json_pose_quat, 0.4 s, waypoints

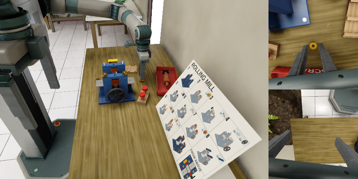R 368 -477 1139, 0 0 -100, 0 100 0, 128. L 621 80 844, 0 0 -100, -16 99 0, 32. Base. Camera 593 -789 1424, -1 79 -62, 100 2 0
{"right": {"position": [0.368, -0.477, 1.139], "rotation": [0.001, 0.001, -1.000, -0.001], "gripper": 0.128}, "left": {"position": [0.621, 0.080, 0.844], "rotation": [0.002, 0.078, -0.997, 0.001], "gripper": 0.032}, "base": [0.000, 0.000, 0.000]}

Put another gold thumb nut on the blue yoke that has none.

{"left": {"position": [0.621, 0.080, 0.816], "rotation": [-0.001, 0.078, -0.997, -0.002]}}
